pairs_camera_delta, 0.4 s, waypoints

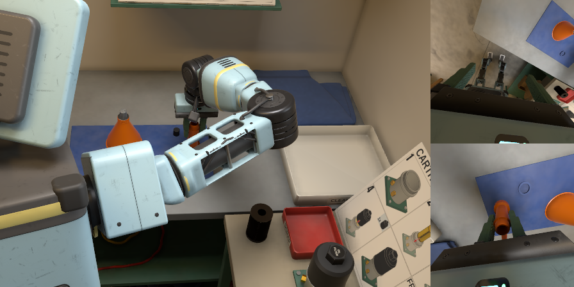R -59 -32 1469, -10 70 71, -98 3 -17, 30. L -468 -85 1080, -9 70 71, 93 -20 32, 110. Base. Camera 1129, 9 -70 -71

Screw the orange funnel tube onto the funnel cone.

R: position x=-105 y=-96 z=-68 rotation rx=+1.6 ry=-11.7 rz=-11.9 grip=-11 | L: position x=+0 y=+0 z=+0 | base forward=+0 left=+0 turn_left=+0.0
